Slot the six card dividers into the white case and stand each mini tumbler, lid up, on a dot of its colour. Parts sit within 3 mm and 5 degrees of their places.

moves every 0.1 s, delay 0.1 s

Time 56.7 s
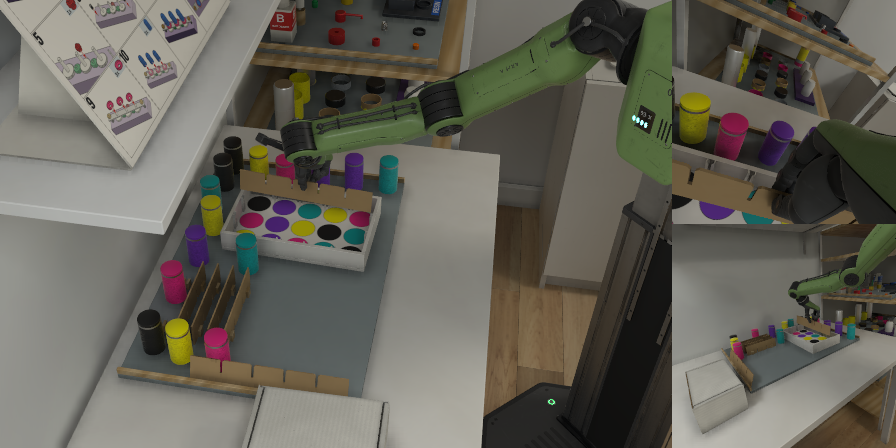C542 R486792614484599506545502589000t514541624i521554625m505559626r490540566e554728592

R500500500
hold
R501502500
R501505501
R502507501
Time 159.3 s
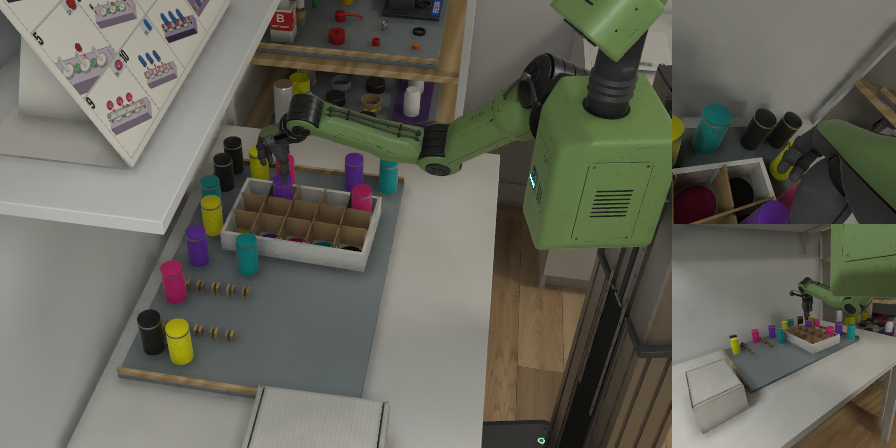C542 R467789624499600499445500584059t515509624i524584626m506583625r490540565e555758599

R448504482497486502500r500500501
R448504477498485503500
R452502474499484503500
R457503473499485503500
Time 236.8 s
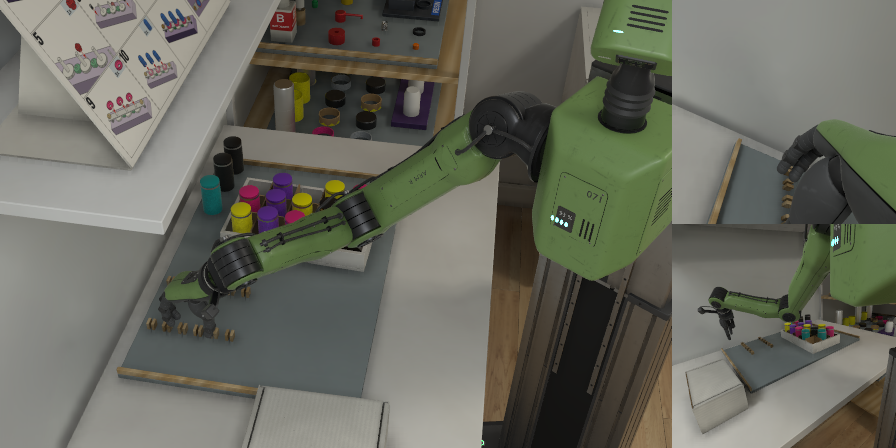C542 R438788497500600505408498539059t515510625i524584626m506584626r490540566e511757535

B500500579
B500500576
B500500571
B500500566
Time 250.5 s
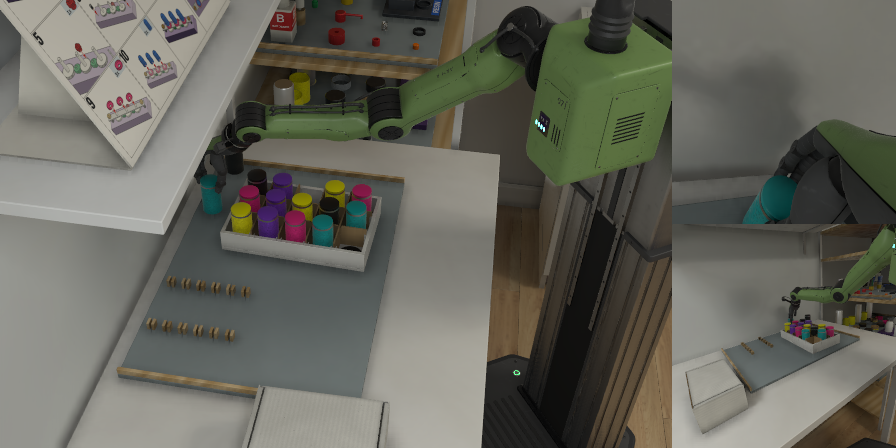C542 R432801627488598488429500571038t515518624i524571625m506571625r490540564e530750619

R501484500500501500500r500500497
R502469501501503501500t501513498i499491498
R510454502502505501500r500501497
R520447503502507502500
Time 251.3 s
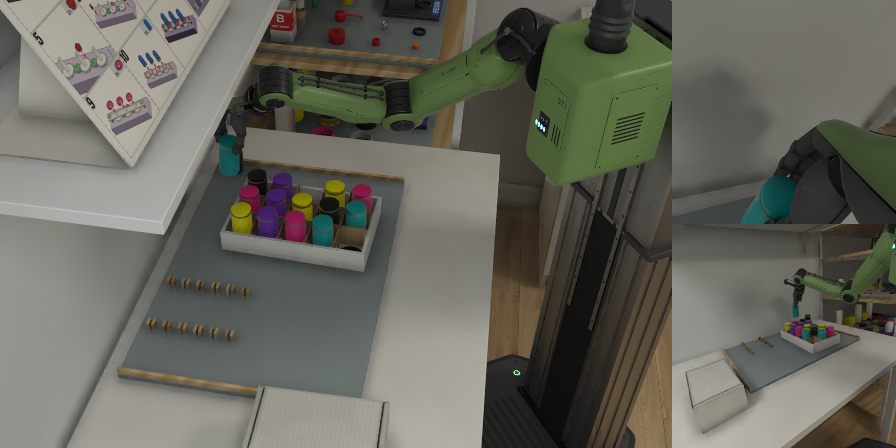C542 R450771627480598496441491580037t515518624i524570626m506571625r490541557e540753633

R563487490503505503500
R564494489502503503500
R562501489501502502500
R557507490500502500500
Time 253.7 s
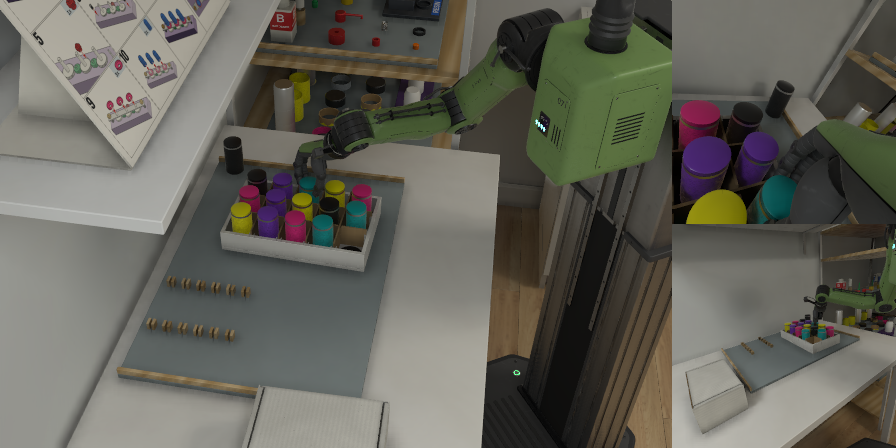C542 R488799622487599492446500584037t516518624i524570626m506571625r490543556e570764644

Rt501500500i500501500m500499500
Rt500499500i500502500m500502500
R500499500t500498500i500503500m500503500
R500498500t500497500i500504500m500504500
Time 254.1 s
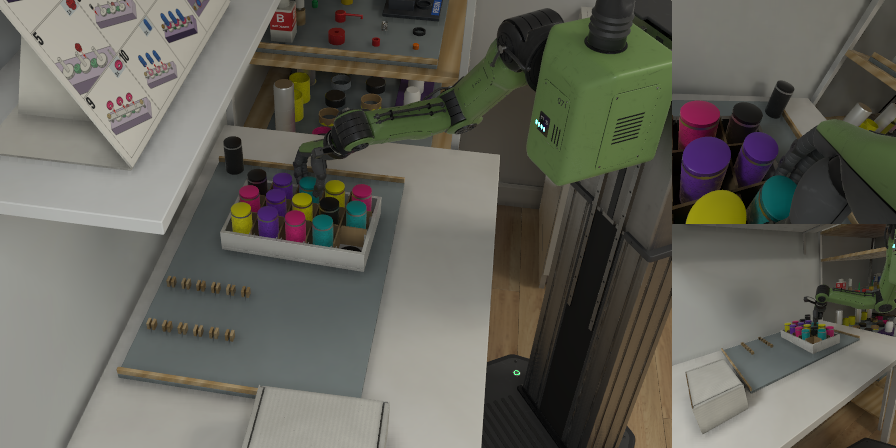C542 R488798622487599492446499584041t516516624i524573626m506573625r490543556e570764644

R500496500500501500500t500493500i500509500m500509500r500499502
R500487500501503500500t499493500i500510500m500510500r500499505
R498478500501504500500t499496500r500499505
R489476501503502499500r500499505
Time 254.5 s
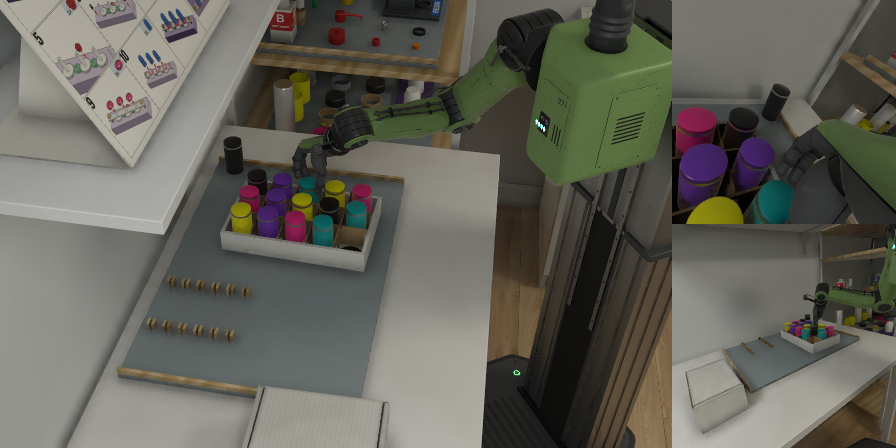C542 R487793622486599494449498586058t515510624i524583626m506583625r490542560e567763644

R478480502504497498500r500499505
R463488505505491496500r500499504
R451494509506486494500i499500500r500499503
R444495511507483493500
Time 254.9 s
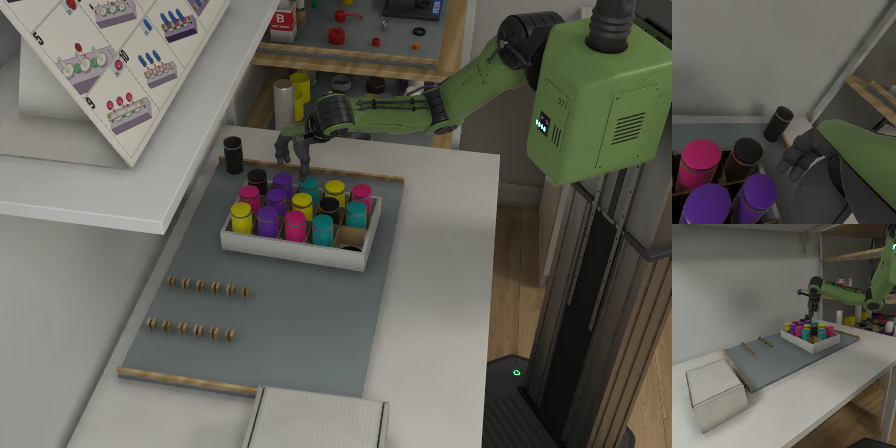C542 R473787624493600500440496580059t515509624i524584626m506584625r490541565e555761638

R443494513508481493500
R445492513508480493500
R449491513508480494500
R459491511507482495500
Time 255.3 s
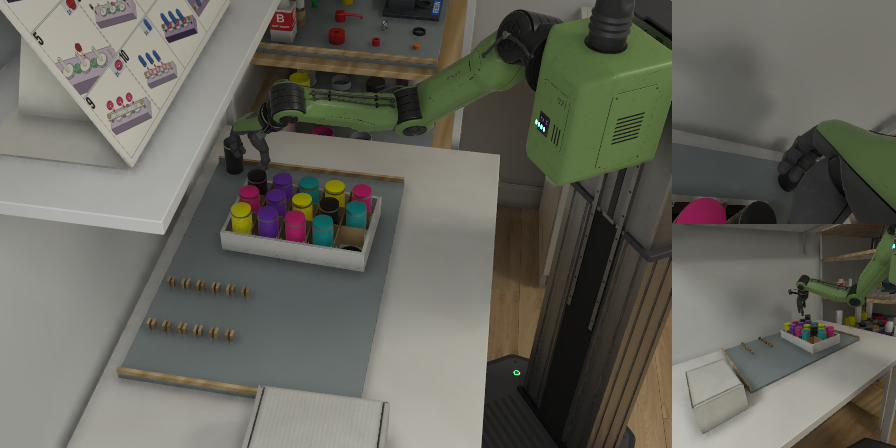C542 R451784630502599510420496560059t515510624i523584626m506584625r490540566e539755630

R469493509506486496500
R483496505503492498500
hold
hold
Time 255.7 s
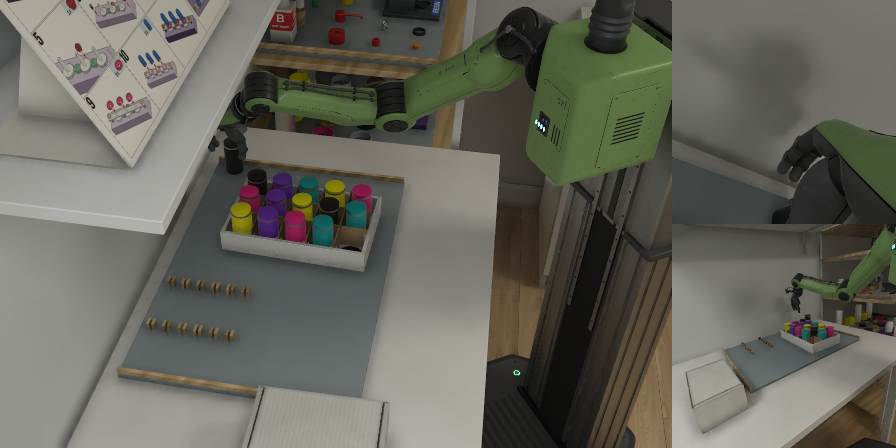C542 R442783632505599515412497548059t515510624i523584626m506584625r490540566e533750627

hold
hold
B500500498
B500500488
B500500471
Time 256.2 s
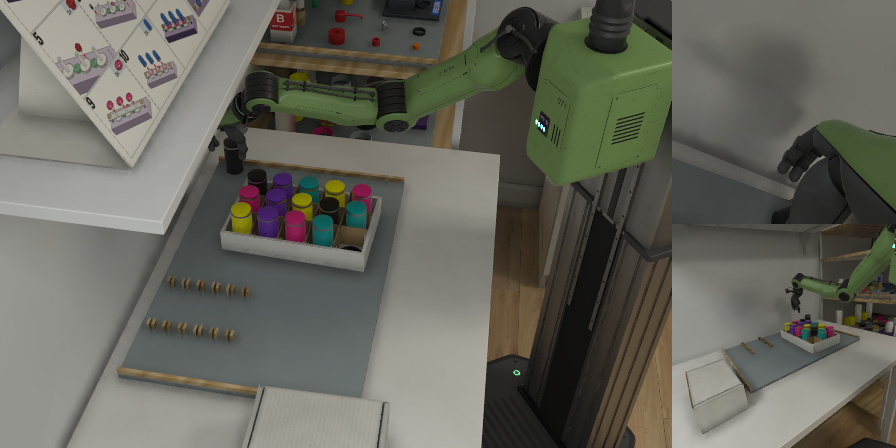C542 R443783633505599515413497549059t515510624i523584626m506584625r490540566e534751628

R501499502 B500500456
B500500453
B500500462
B500500481
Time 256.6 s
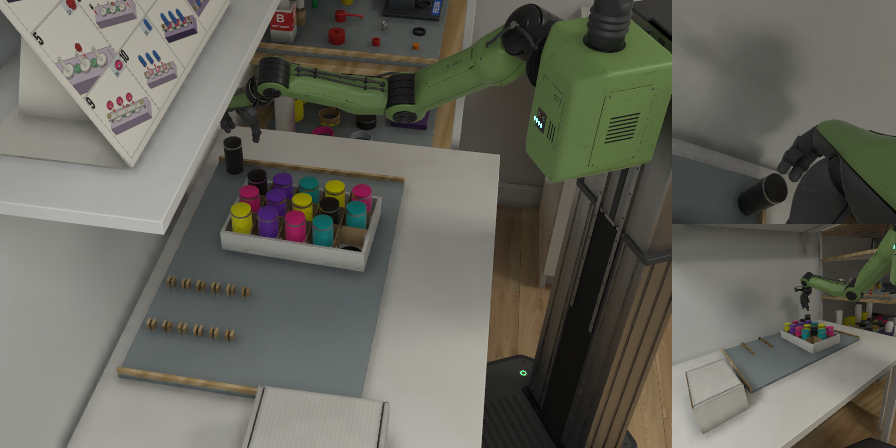C542 R452782655507599515419497559059t515510624i523584626m506584625r490540566e542751639

R499500497
hold
hold
hold
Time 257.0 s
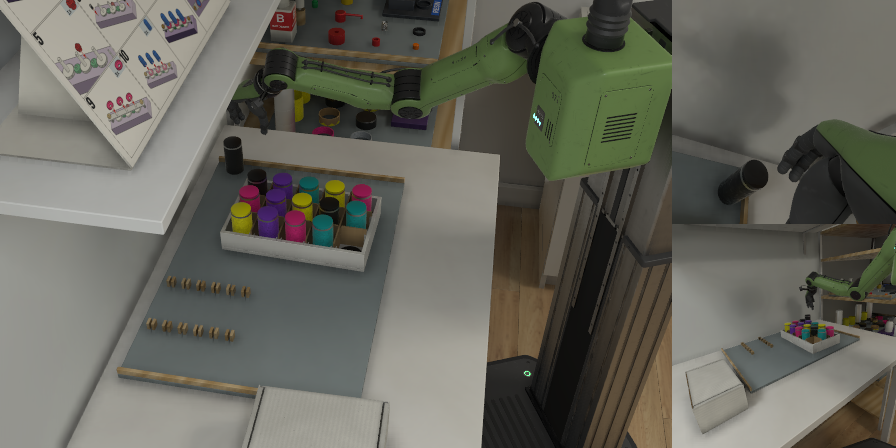C542 R454783657507599515420497560059t515510624i523584626m506584625r490540566e543751639

hold
hold
hold
R491504504502495498500
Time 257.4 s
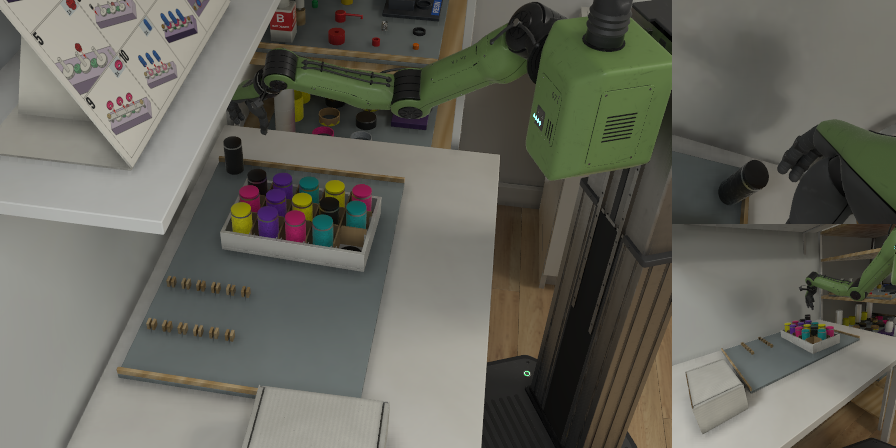C542 R454783657507599515420497560059t515510624i523584626m506584625r490540566e543751639

R481510509503490497500
R474515511504485496500
R472519511505483495500
R479522507504485496500
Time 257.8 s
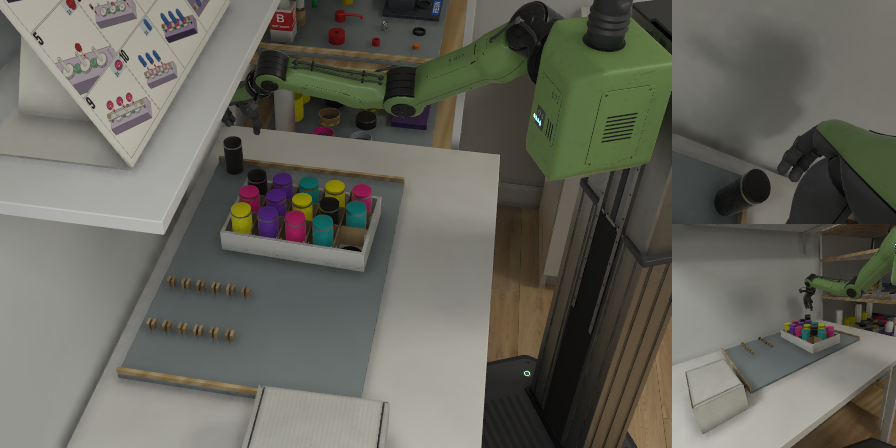C542 R447786661509598519413498549059t515510624i523584626m506584625r490540566e538747636

R488523503503489498500
R495515501
R499505500
hold
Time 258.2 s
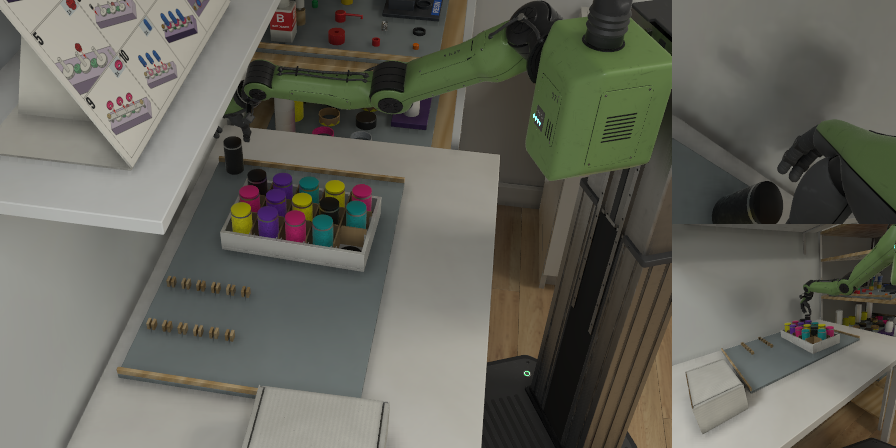C542 R441795663509596525406500535059t515510624i523584626m506584625r490540566e532743632

hold
R499506500500499500500t500505500i500496500m500496500
R499512500i500495500m500495500
R500514500500499500500t500505500m500495500
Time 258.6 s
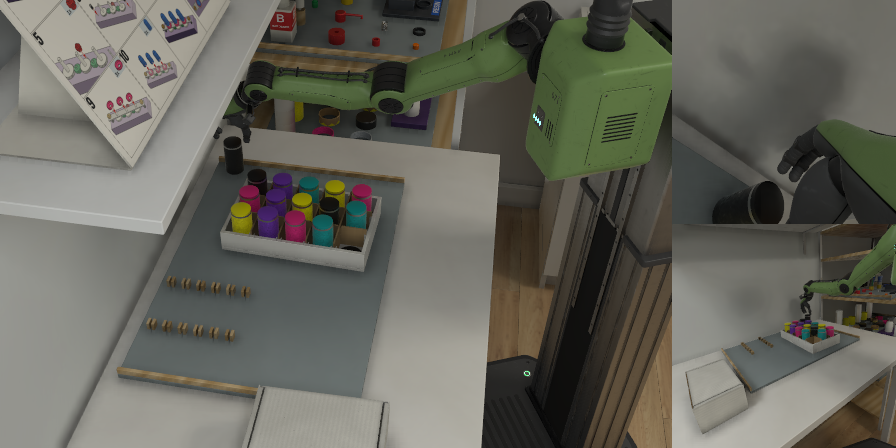C542 R441796663509596525406500534055t515512624i523582626m506582625r490540566e532743632

R500512500500499500500t500504500i500495500m500495500
R500508500t500504500i500495500m500495500
R499504500t500504500i500495500m500495500
Rt500504500i500494500m500495500
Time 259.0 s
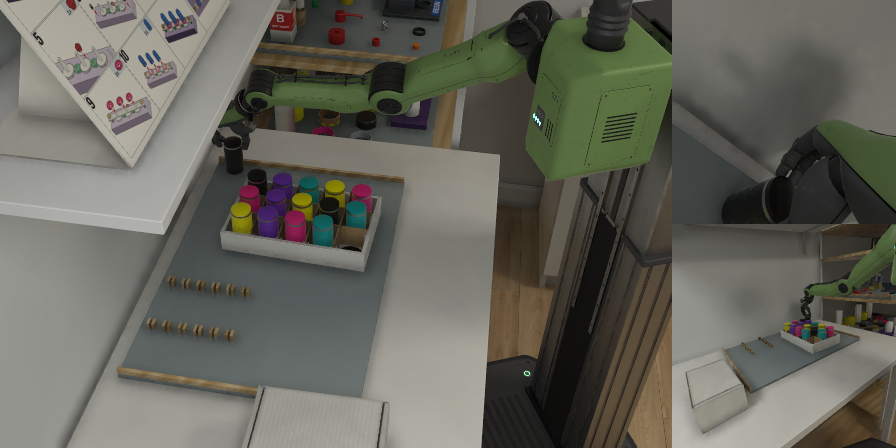C542 R441801663509597525405500533044t515517624i523576626m506575625r490540566e531742631

R500500500500500500500t500504500i500494500m500495500
Rt500499500i500499500m500495500
Rm500494500
Rt500506499i500496499m500498499
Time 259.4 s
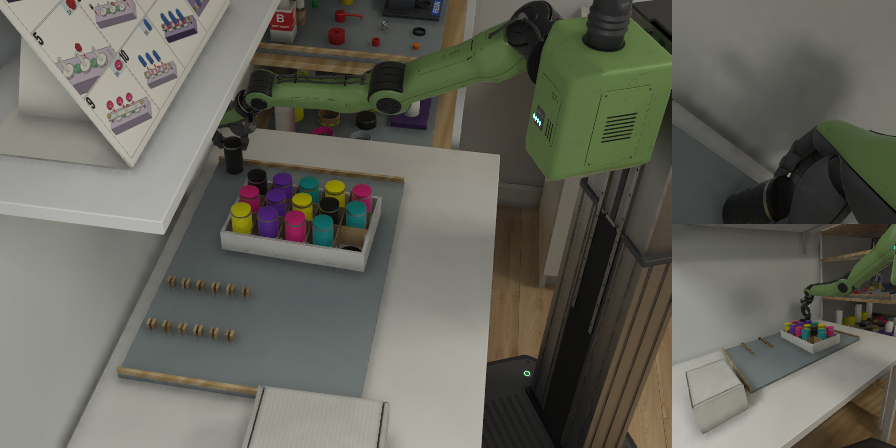C542 R441801663509597524405500533040t515517625i524573626m506570626r490540566e531742631

Rt501512499i500494499m500498499r500500498
Rt500511499i500495499m500500499r500500497
R500497500m500497499
R499485499501501500500t501510498i499494499r500500497
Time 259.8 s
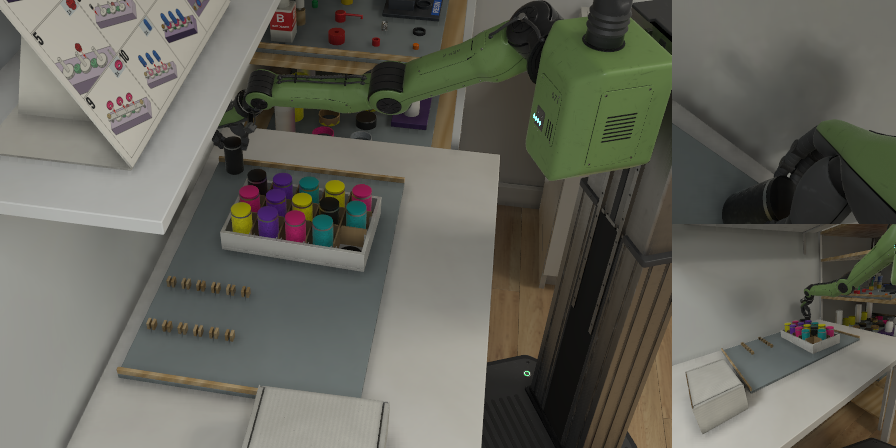C542 R441801663509597524405500533038t515518625i524572626m506571626r490540563e531742631

R499470497501502500500m500496498r500500497
R499457488501500500500
R500452476502497499500t501511499i499493499m500495499r500501497
R505457461502493498500t501512498m500495499
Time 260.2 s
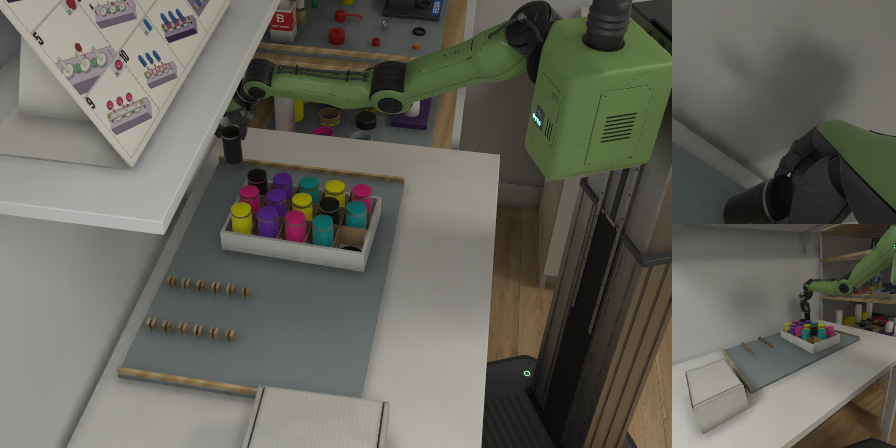C542 R440790661509596525406500534038t515518624i524572626m506570625r490540560e532743632

R510466450502489498500t501514498i499492499r500501497
R515475444502487498500i499492498
R520482442502485498500r500501498
R526488442502484498500
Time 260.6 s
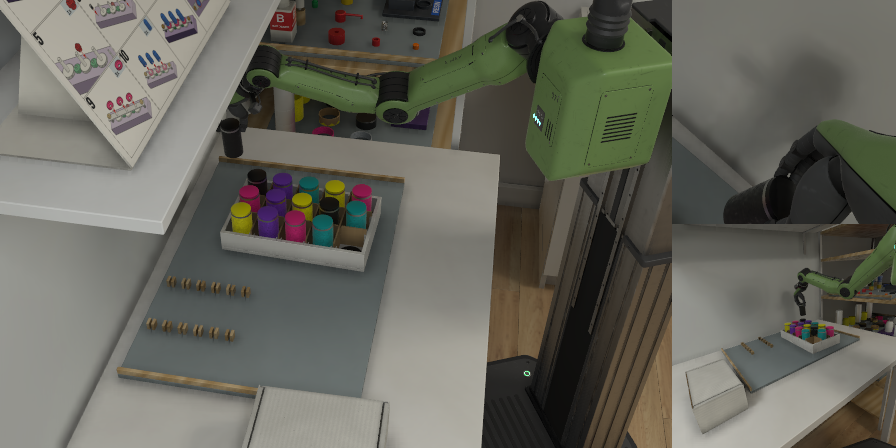C542 R445774640506595530402501517037t515519624i524572626m506570625r490542557e536750627

R530493443501484498500
R535496445500485498500
R539497448500485498500
R543498451500484499500
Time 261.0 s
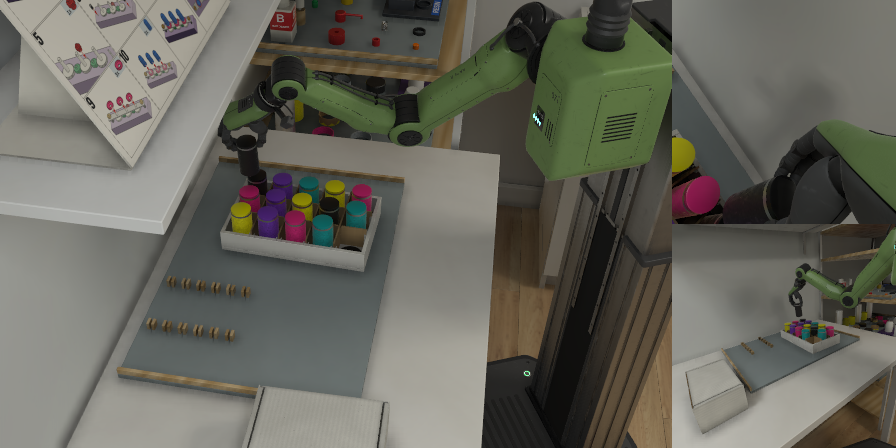C542 R458771617501595533400503495037t515519624i524572625m506570625r490542556e544760620

R546499454499484499500
R550499458498485499500
R553499462498486499500
R556499467497487500500
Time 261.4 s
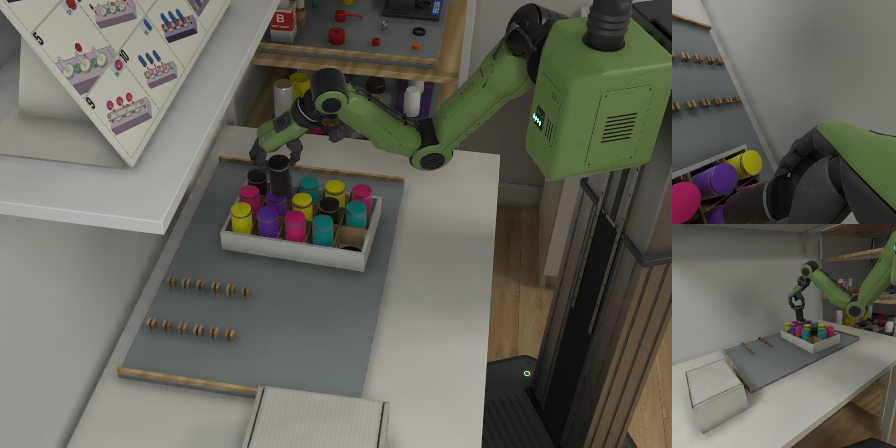C542 R478770599494595531404503473037t515519624i524572625m506570625r490542556e556770612

R557499471497487500500
R557500476497488500500
R553502480497490500500t502513497r500501500
R539511487497493500500
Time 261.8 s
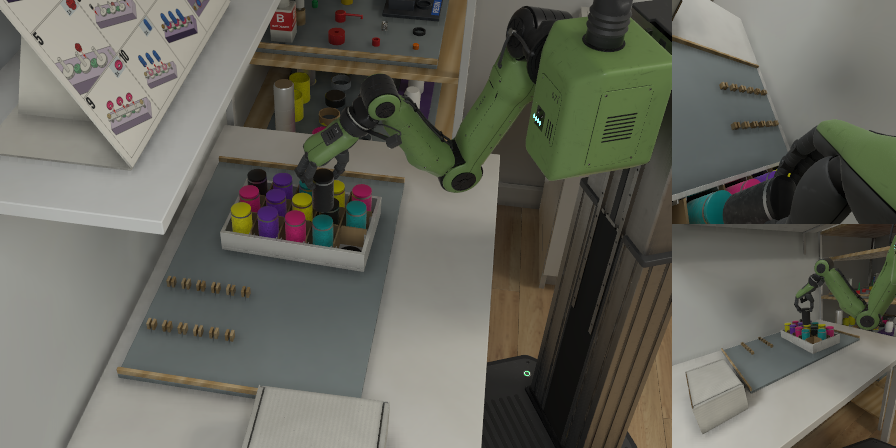C542 R498769589489596527409501458037t515519624i524572625m506570625r490542556e568776607

R524521492498496499500
R510529496499498499500
R502531498
R500521499
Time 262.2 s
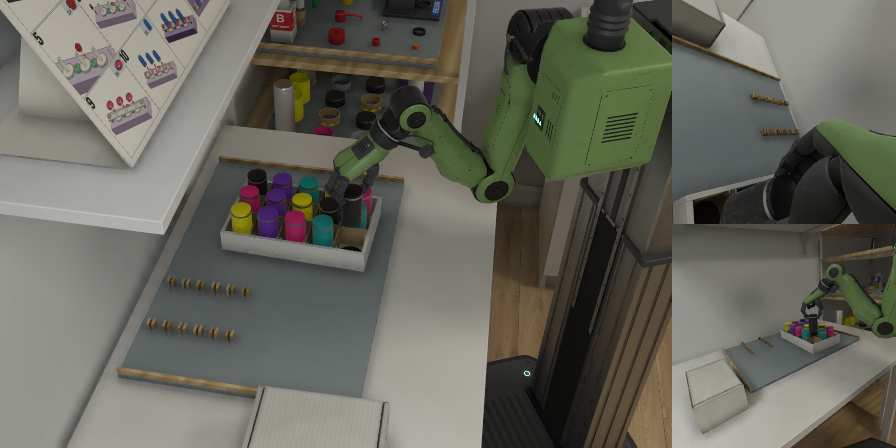C542 R510778585487596523413500451037t515519624i524572625m506570625r490543556e587780605

R500508499500500499500
hold
R500500499500500500500
R500500500
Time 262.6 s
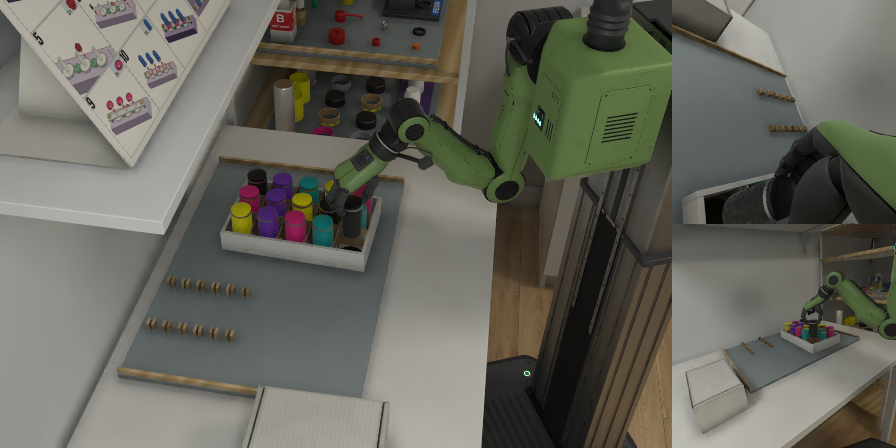C542 R510782585488597523413501451037t515519624i524572625m506570625r490543556e588780606

hold
R500499500
hold
R500505500
R499516501499501501500
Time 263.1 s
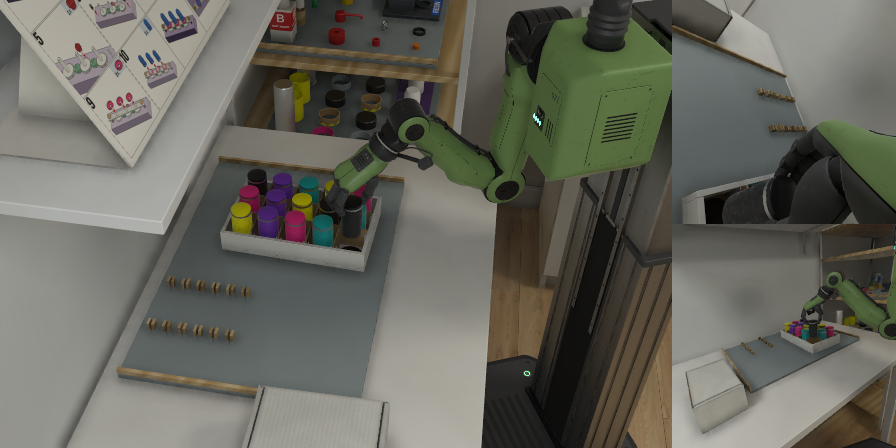C542 R510783585487597523413500451037t515519624i524572625m506570625r490543556e589780606

R499526501
R500532501
R500530500
R500523500
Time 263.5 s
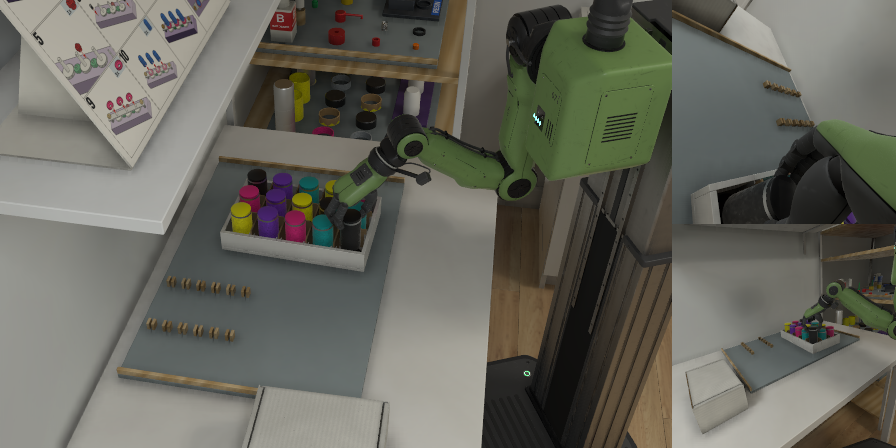C542 R510795585487597522412499452037t515519624i524572625m506570625r490543556e597781608

R500514499
hold
R501501500500500500500
hold
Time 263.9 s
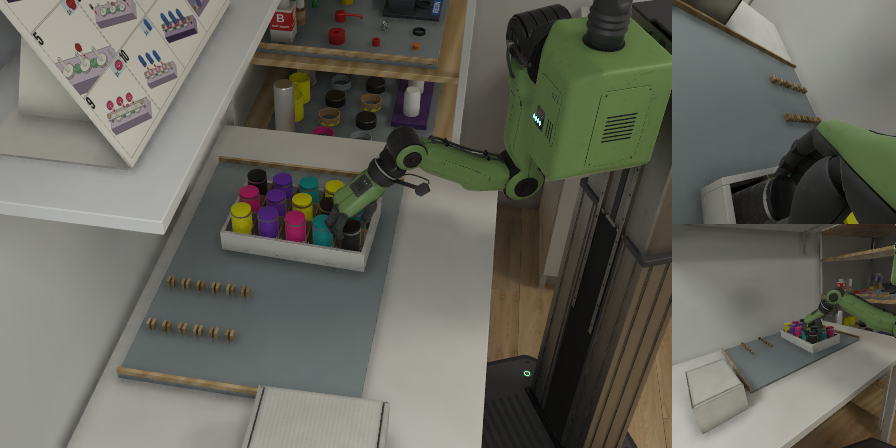C542 R510799585487597522412499452037t515519624i524572625m506570625r490543556e599781609

hold
Rt501507499i500496499m500497499
R499498499t501500500i500499500m500499500
Rt500498500i500501500m500502500
R500499500t500498500i500503500m500503500
Rt500497500i500504500m500505500
